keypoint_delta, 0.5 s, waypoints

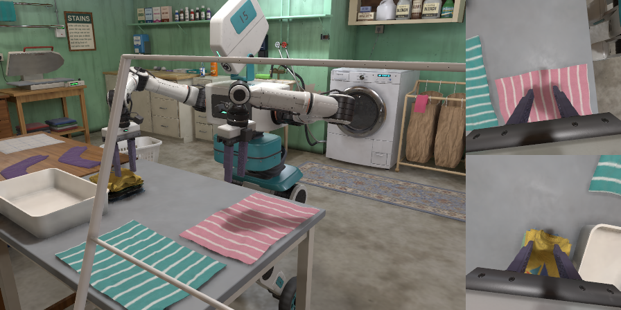R -391 455 1278, 0 100 0, -60 0 -80, 54. L 0 412 1102, -6 100 6, 64 0 77, 51. Base. Camera 553, 0 30 95, 100 1 0

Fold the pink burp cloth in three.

R502422523526499532474499465
